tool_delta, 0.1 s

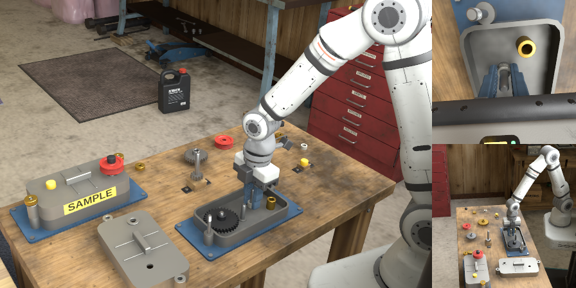R 131 717 932, 0 100 0, 62 0 -78, 19. Base. Camera 746, 3 51 86, 100 -6 0

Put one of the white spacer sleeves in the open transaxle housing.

R500500500500500500525 B500500500
